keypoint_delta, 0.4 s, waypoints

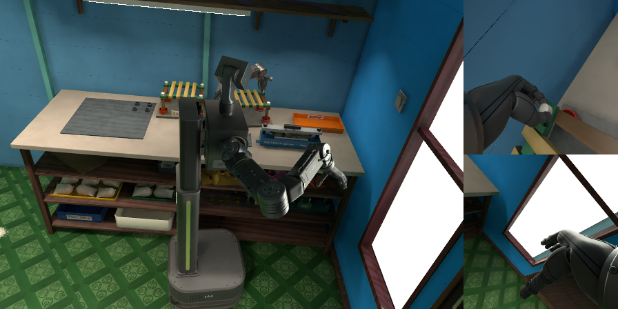R 477 908 1069, 0 100 0, 99 0 15, 81, tips 13 -10 103, 18 89 104, 3 90 105, -11 90 102, -24 88 86. L 294 1020 2124, 2 100 0, -37 0 -93, 15, tips 13 -23 105, 18 -50 106, 4 -52 106, -11 -44 102, -23 -45 92. Base. Camera 1184, 5 59 80, 100 -8 0

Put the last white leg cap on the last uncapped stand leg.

R500500500 L499497500498500494502500505t500504501i499497500m500497500r500497500l500497500
